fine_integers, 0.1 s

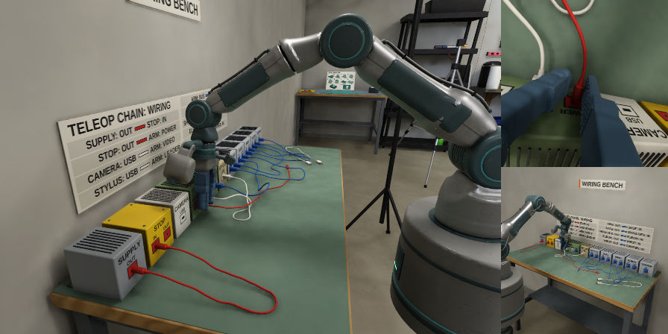R 665 233 863, -4 15 -99, -24 96 15, 19. Base. Camera 186 811 1239, 46 -82 -34, -87 -49 0
66471,23271,86285,3863,-30909,-2356,1879,0,0,0

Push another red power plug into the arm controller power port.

66523,23183,86244,3846,-30936,-2348,2394,-4,-5,-1
